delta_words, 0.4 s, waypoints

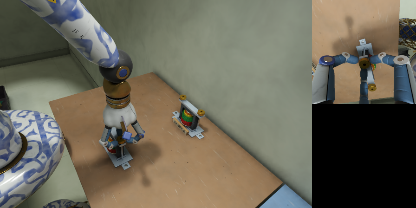R -75 477 399, 0 100 -1, -98 0 19, 30, tips 0 -23 132, 20 11 132, -20 12 132. Base. Camera 1430, 4 64 77, 100 -6 0

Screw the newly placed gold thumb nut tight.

R left 1 cw 1 close 5t500504500i497498500m503498500 B500500500
